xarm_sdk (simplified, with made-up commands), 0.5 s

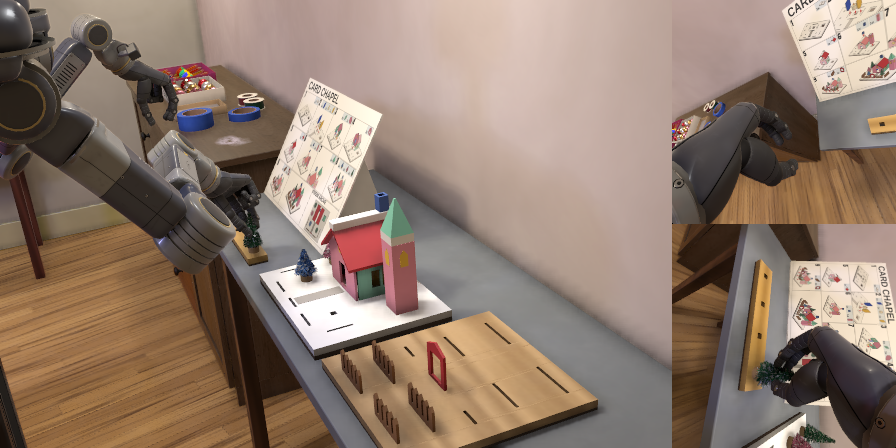R 427 140 54, 41 -24 -88, 49 87 -1, 16, tips 15 30 125, 24 61 125, 7 60 126, -10 41 61, -21 40 55. L 333 471 223, 0 1 -100, -91 -42 0, 28, tips 15 -25 124, 24 -68 125, 6 -68 125, -10 -40 66, -21 -39 59. Base. Camera 136 -1258 635, 30 87 -39, 93 -36 -9
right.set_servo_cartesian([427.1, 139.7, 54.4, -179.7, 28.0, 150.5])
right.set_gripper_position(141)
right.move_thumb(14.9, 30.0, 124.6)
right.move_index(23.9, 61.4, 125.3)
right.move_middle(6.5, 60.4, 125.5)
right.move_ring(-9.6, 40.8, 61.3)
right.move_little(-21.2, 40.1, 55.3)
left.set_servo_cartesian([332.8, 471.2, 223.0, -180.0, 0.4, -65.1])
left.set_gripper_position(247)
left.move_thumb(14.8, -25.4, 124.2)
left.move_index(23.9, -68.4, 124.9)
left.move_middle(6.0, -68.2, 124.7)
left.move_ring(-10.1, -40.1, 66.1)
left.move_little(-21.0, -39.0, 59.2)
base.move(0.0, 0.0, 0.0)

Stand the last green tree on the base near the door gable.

right.set_servo_cartesian([427.8, 140.0, 79.1, -179.7, 28.0, 150.5])
right.set_gripper_position(9)
right.move_thumb(15.0, 34.5, 123.5)
right.move_index(23.7, 58.8, 124.6)
right.move_middle(6.4, 58.4, 124.9)
right.move_ring(-9.6, 41.1, 61.0)
right.move_little(-20.9, 40.2, 55.0)
left.set_servo_cartesian([332.6, 471.3, 223.0, -180.0, 0.3, -65.1])
left.set_gripper_position(244)
left.move_thumb(14.9, -26.1, 124.2)
left.move_index(23.8, -67.6, 124.9)
left.move_middle(6.0, -67.6, 124.7)
left.move_ring(-10.2, -40.1, 65.9)
left.move_little(-21.1, -39.1, 58.8)
base.move(0.1, -0.1, 0.0)
